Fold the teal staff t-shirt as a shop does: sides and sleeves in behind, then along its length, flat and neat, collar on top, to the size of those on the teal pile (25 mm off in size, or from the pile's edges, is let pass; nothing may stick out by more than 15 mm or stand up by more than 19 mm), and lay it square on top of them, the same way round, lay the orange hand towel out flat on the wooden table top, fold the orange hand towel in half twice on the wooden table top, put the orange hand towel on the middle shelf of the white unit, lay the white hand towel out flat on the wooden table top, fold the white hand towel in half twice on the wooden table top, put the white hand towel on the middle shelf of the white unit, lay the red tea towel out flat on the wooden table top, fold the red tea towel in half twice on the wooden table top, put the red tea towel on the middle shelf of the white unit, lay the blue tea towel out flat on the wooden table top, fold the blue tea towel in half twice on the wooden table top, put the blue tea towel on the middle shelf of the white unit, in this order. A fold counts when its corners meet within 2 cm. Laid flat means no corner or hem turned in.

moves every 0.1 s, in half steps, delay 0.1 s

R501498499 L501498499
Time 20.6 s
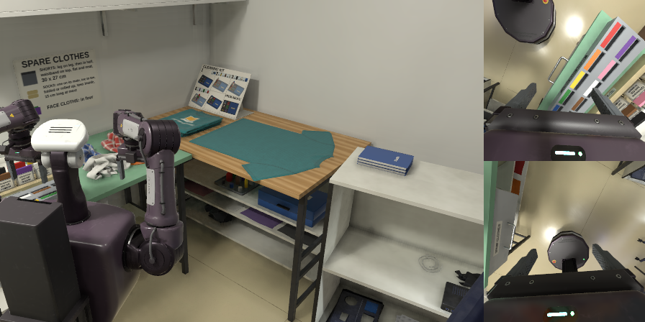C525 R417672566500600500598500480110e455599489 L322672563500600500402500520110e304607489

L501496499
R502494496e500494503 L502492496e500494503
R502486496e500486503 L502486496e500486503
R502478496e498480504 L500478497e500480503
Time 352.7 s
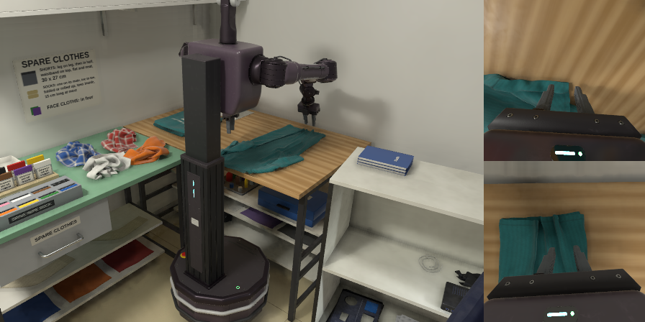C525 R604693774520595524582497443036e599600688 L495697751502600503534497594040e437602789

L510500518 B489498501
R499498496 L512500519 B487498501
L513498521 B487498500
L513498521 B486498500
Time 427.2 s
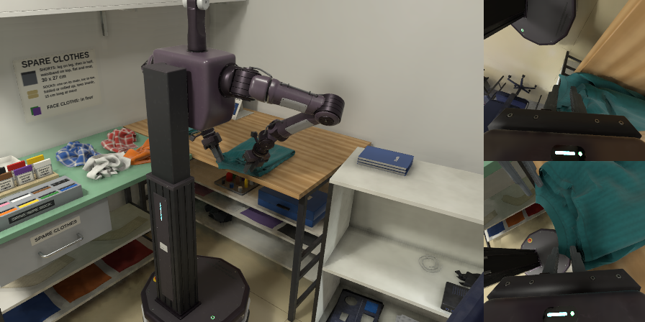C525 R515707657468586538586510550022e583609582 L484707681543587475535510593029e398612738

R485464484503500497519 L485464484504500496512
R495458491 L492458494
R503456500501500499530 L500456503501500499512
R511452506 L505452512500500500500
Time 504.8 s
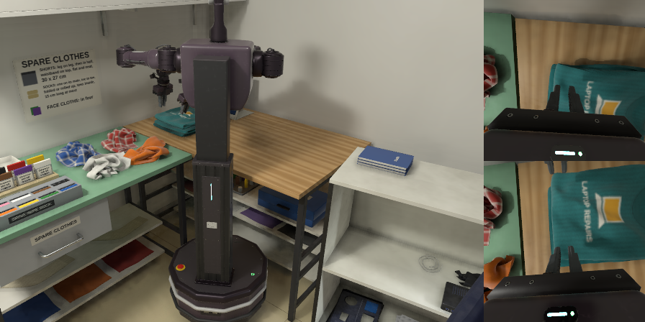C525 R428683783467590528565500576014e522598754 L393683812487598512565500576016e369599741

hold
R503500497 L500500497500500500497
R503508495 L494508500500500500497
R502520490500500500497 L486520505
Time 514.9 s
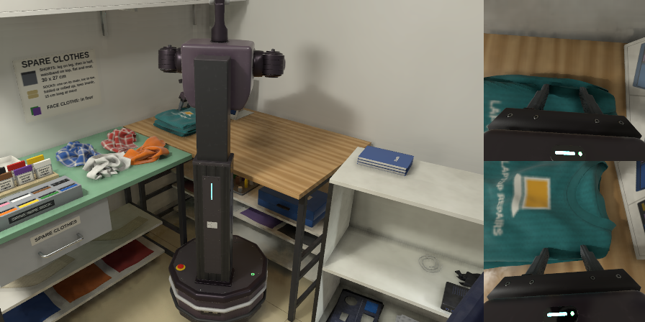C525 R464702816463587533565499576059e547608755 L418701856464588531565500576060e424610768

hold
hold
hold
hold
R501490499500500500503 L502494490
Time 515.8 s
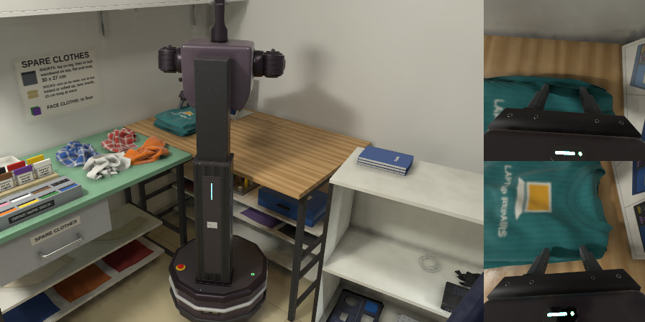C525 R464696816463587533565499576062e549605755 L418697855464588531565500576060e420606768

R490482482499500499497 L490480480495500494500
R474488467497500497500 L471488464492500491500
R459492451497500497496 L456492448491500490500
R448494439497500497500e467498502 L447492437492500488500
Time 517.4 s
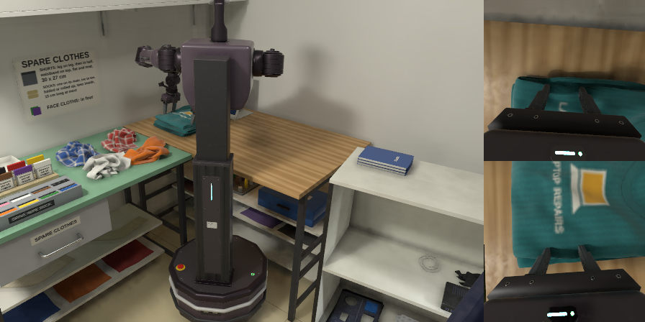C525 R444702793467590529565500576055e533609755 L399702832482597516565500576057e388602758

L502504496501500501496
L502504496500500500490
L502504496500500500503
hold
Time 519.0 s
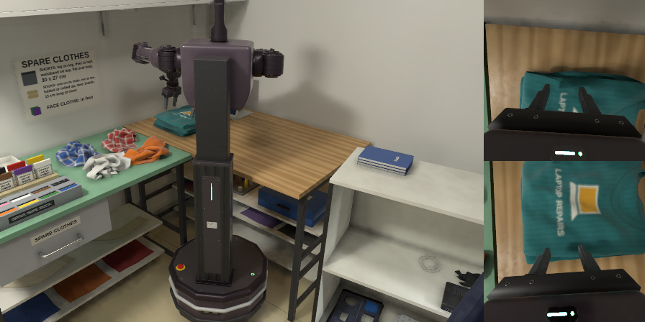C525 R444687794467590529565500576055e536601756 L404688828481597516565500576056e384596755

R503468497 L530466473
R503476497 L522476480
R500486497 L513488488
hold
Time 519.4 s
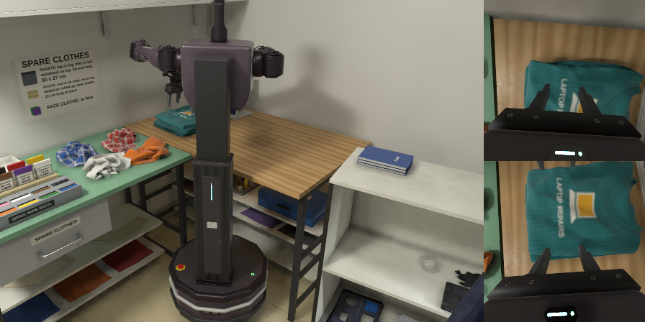C525 R444683793467590529565500576055e536599757 L408683825481597516565500576056e382595754

hold
hold
R516492497 L493502504500500500493
R531486496497502500500 L484508515499500499478
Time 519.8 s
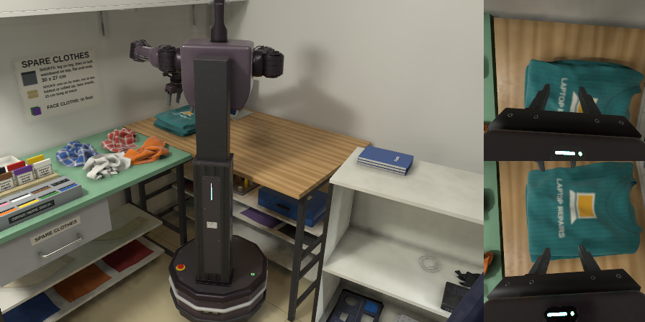C525 R445682793467590529565500576055e538599757 L407684825482597516565500576056e382595754

R544480496494506500500 L476516524
R554476495493506498500e538480501 L471520528499500499464
R557474495495506497500 L472522525
R556476493495508497500 L476524518499500499484
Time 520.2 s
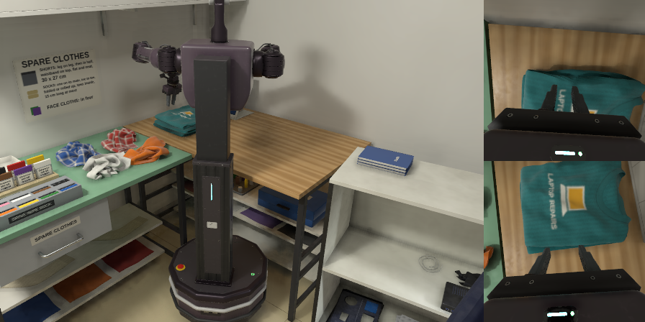C525 R457677793470592526569502572055e547595757 L400689832483598514565500576014e385597757

R551478492495508497500 L487524509
R551478492495506497500 L496524504499500499500
R551480492493506498500 L500526500
R550482490493508498500 L503528497
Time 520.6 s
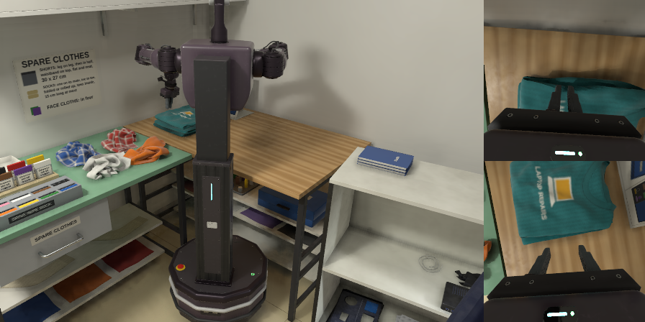C525 R468673791473593523573504568055e556593755 L399696833484598513565500576012e388600758

R547484490495508497500 L503528495
R542486490495506497500 L503528495e515512505
R532488491495506497500 L503522495e514508504
R523492493 L505516493e512508505
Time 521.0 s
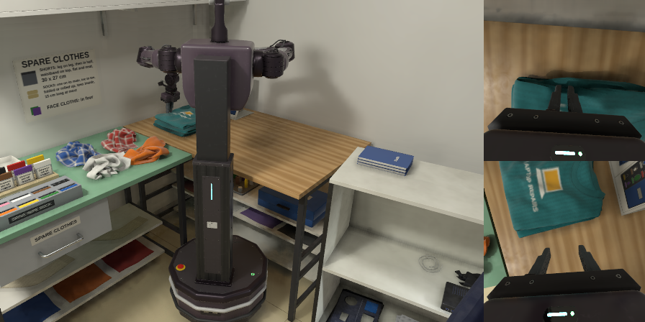C525 R475670790476595521576505565055e562591754 L399701833484598513565500576012e390602759

R514496495499502499500
hold
L502502496
hold
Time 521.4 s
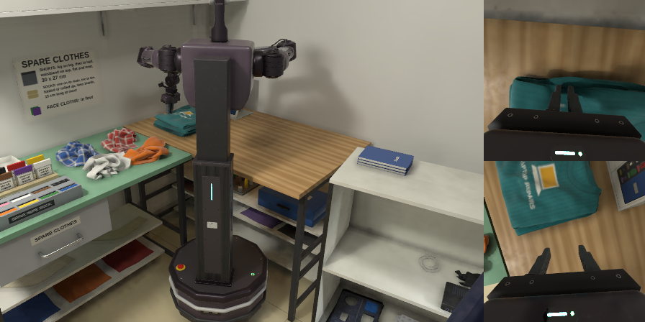C525 R477670790477595521577505564055e562591754 L399702833484598514565500576012e390603759

hold
hold
L503490495
L502478496
L502468496
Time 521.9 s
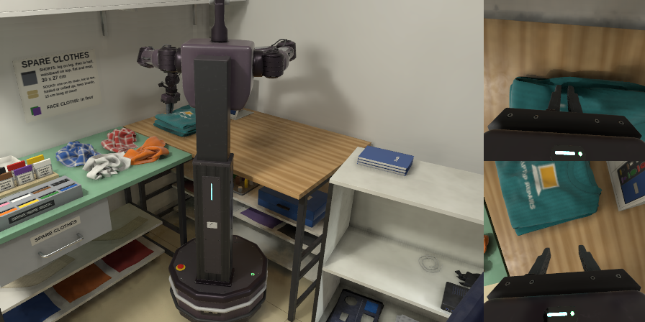C525 R477670790477595521577505564055e562591754 L399700833484598513565500576012e389602758

L502462493
L502468485500500497500
L499482469496500496500
L495490443493500493500
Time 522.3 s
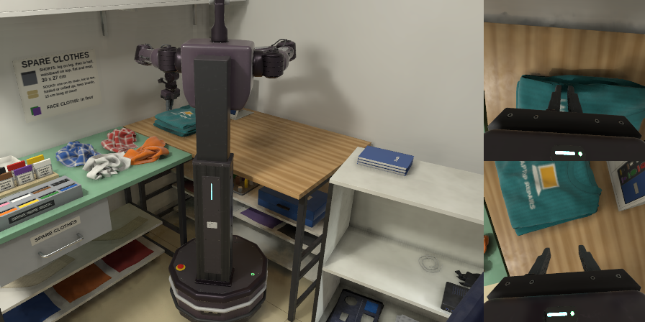C525 R477670790477595521577505564055e562591754 L399694831485598513565500576012e385599756

L496490420493500493500
L494492409493500493500
L495494410493500493500
L497496428493500493500
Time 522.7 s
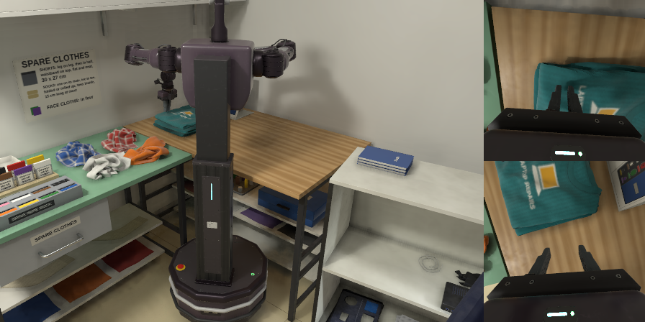C525 R477670790477595521577505564055e562591754 L398693811491599508565500576012e372598745

L500498452493500493500
L502508475
L502518490
L500528497
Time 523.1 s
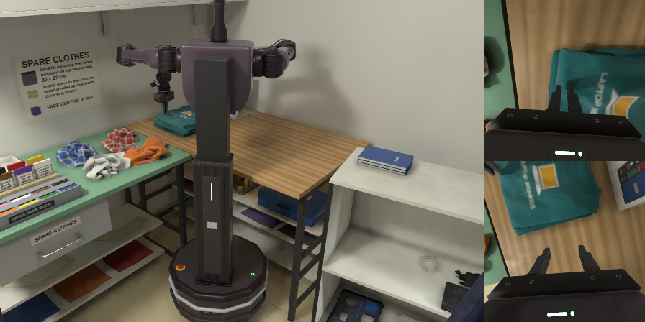C525 R477670790477595521577505564055e563591754 L398695805495600505565500576012e369598741

L500536497
L502534496
L503524497e511504512
L501512499
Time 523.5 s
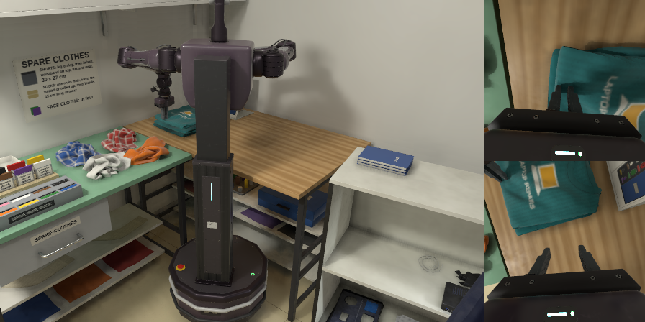C525 R477670790477595521577505564055e563591754 L398702805495600505565500576012e371600743

hold
hold
hold
L500490497
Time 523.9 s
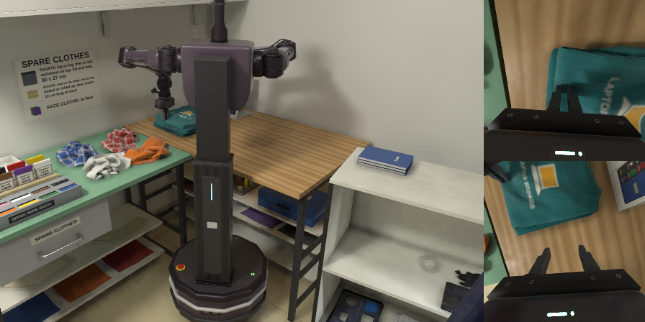C525 R477670790477595521577505564055e562591754 L398702805495600505565500576012e371600743

L500476497
L500466497
L503462495
L515468487499500499500
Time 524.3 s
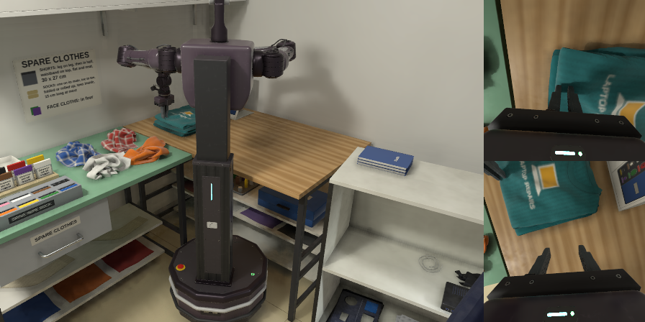C525 R477670790477595521577505564055e562591754 L398696805495600505565500576012e369598741

L527480473497500497500
L547488453496500496500
L562490440496500496500
L559492443496500496500
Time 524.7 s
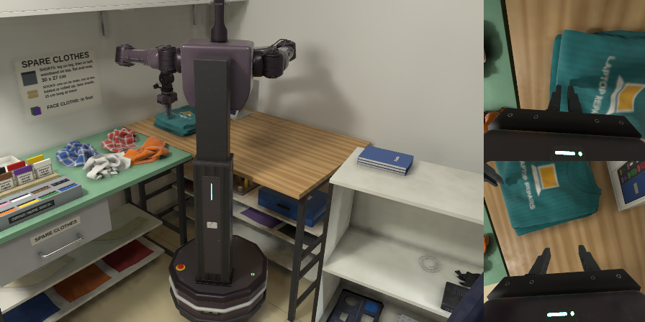C525 R477670790477595521577505564055e563591754 L407693796498600502565500576012e368598739

L544496453496500496500
L526506475
L509516492
L503528497
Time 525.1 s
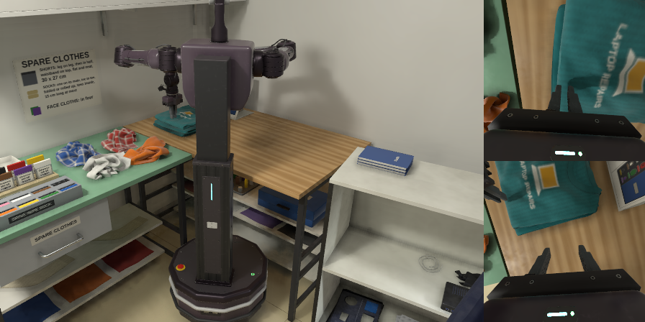C525 R477670790477595521577505564055e562591754 L413695790500600501565500576012e367599739

L501536499
L500534497
L500526497
L501512499
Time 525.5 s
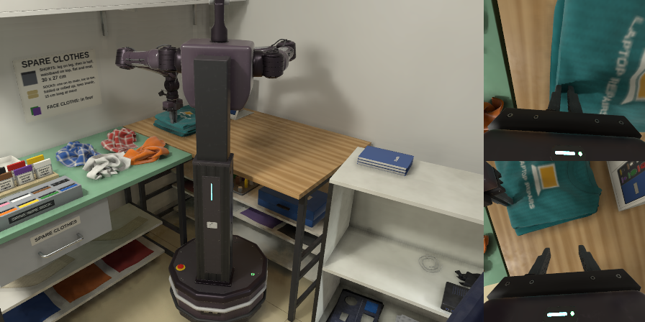C525 R477670790477595521577505564055e562591754 L413702790500600500565500576012e369601740

L503504497
hold
hold
hold
L500494497
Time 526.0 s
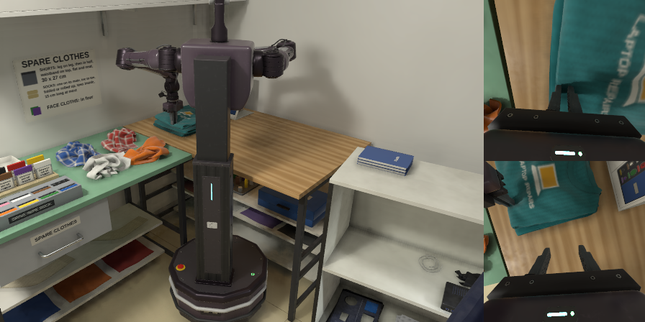C525 R477670790477595521577505564055e562591754 L413703790500600501565500576012e369601740

L500488497
L503480497
L503472497e501484504
L501466499e500482503
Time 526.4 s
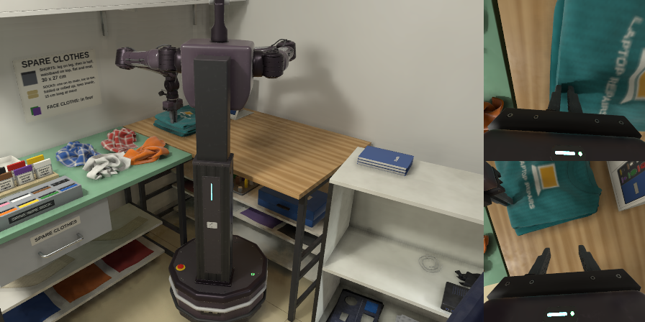C525 R477670790477595521577505564055e562591754 L413698790500600501565500576012e368599739

L501462499500498500507
L500460494501490501500
L498458491503484503513
L497454487503482503500
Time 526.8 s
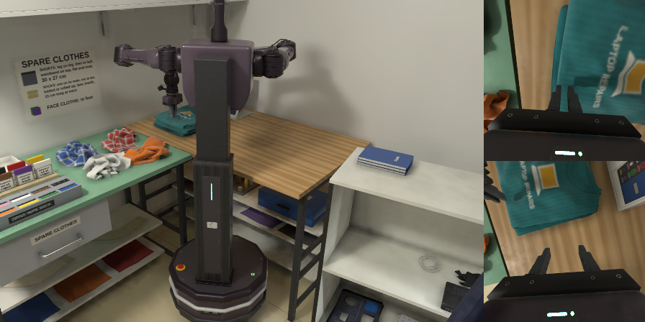C525 R477670790477595521577505564055e562591754 L412689789499600502558499581017e366597737

L494450481503480503519
L494446476504480504500
L492444473504480504506e486476481
L490440471503480503500
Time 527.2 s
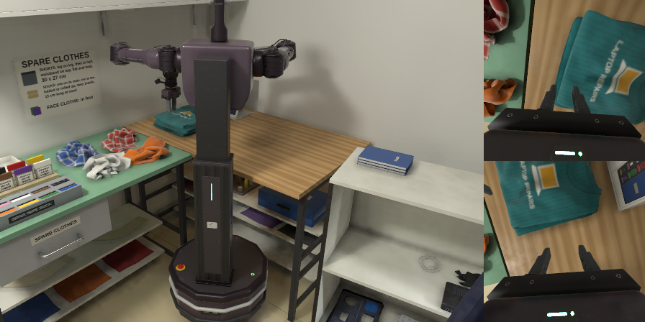C525 R477670790477595521577505564055e562590754 L411679785496600504547498588037e363593732

L491438468503480503503
L493448471503484503500e494460481
L494462478501490501500e498456489
L497478487501494501500
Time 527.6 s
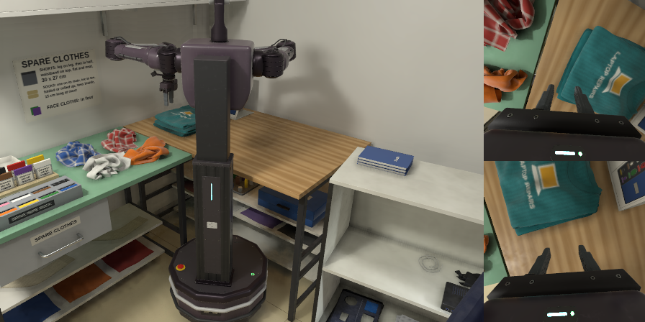C525 R477670790477595521577505564055e562591754 L409667779494600506536497593040e361586727

hold
hold
hold
L501498499
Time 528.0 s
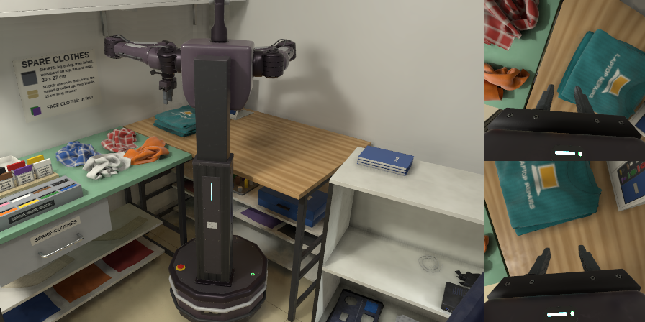C525 R477670790477595521577505564055e562591754 L408667779493600506535497594040e361585727

hold
L501496499
hold
L503498500
hold
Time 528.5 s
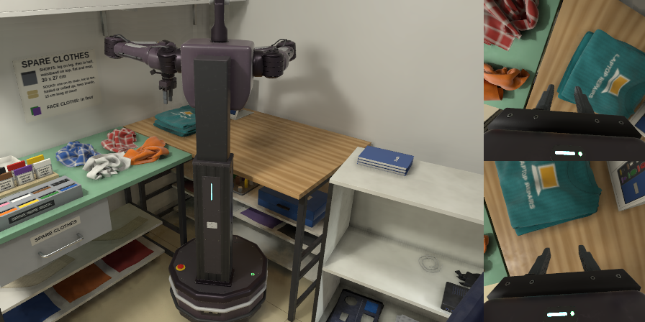C525 R477670790477595521577505564055e562591754 L408667780493600506535497594040e361585727

hold
hold
L504510502499504499497
L508524509499510499500
L512538516499514499500
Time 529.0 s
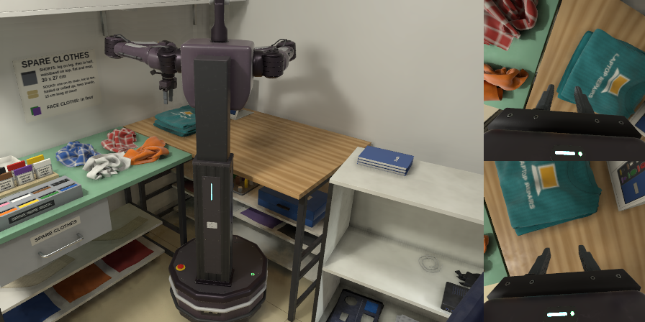C525 R477670790477595521577505564055e562591754 L409669780494600505537497593040e361585728

L516548521497518497500
L519550521497518497500
L516548518497518497482
L513544515497520497500e519502531
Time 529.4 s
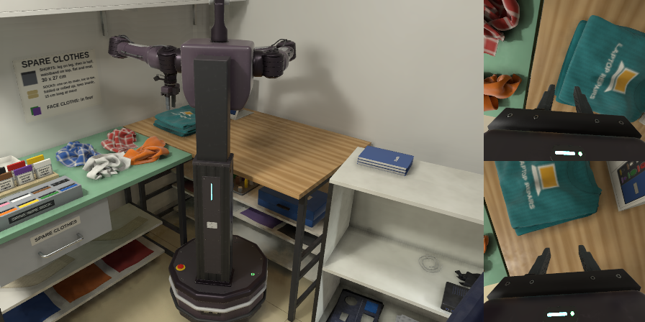C525 R477670790477595521577505564055e562591754 L412681786497600503551499586023e365587735

L513542512497520497491
L512538511497518497500
L509536508497518497500
L507534505499512499500
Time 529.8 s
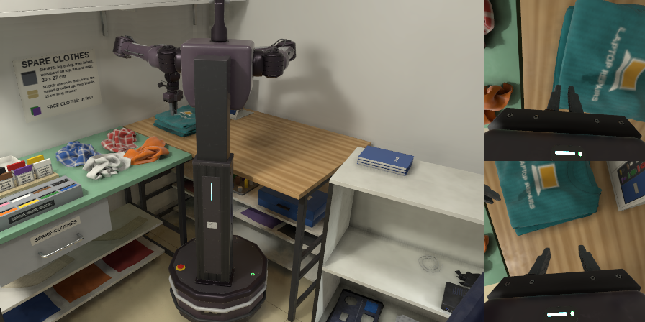C525 R477670790477595521577505564055e562590754 L414689788499600501561500579014e369588741

L507532502499506499500
L506530500
L504528499500502500497
L506524498500500500497
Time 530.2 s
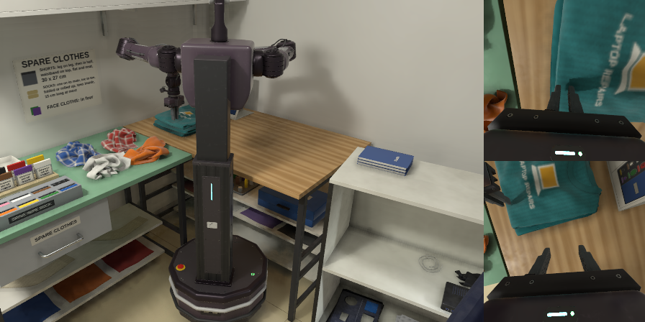C525 R477670790477595521577505564055e562590754 L415698789500600499565501576014e371591743

L507522496
L507516496503500500500
L504510496
L504504496500500500500
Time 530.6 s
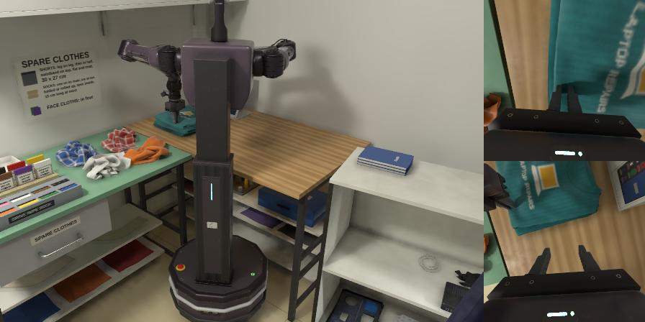C525 R477670790477595521577505564055e562590754 L416702789500600500565500576011e372592744

L506500495
L507500493
L508500491
L509500489
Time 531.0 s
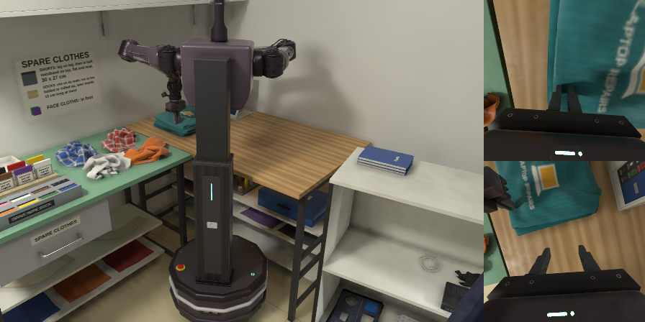C525 R477670790477595521577505564055e562590754 L417702789500600500565500576011e372593745

L511500488
L511500488
L509500489
L509500489
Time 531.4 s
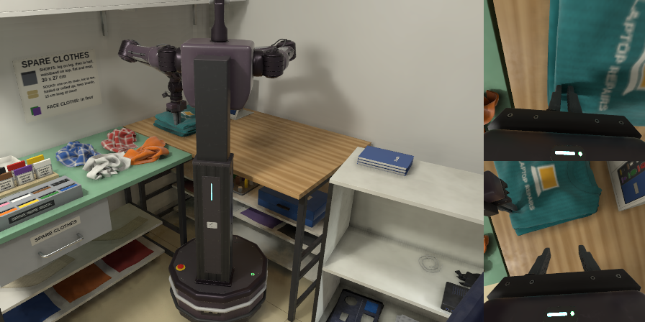C525 R477670790477595521577505564055e562590754 L419702787500600500565500576011e372593745

L508500491
L505496493
L503490495
L502480496e499488501
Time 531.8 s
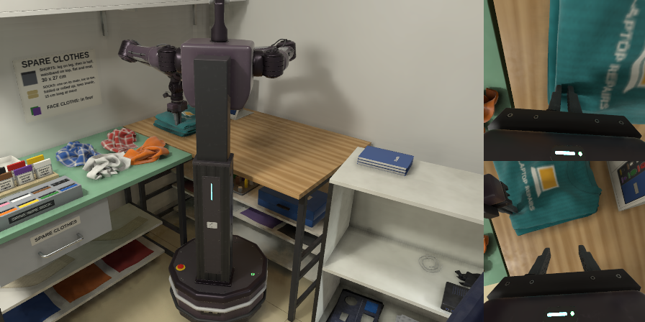C525 R477670790477595521577505564055e562590754 L420701786500600500565500576011e372593745

L502472496500500500503e501486499
L503466497500498500500e497486497
L500464497501496501508
L497460497503490503500
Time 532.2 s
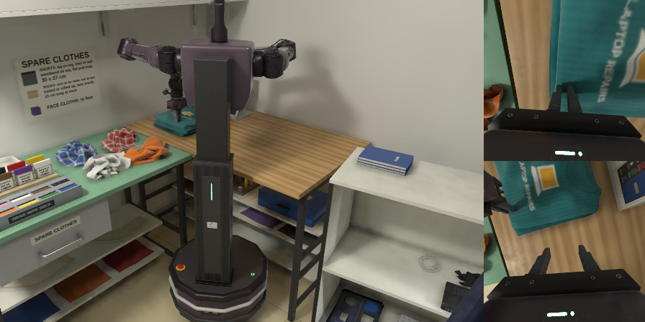C525 R477670790477595521577505564055e562591754 L420694786500600501564500577019e371589743

L495458494503484503506
L491454490503482503500
L485452486503480503506
L483448483505480503500
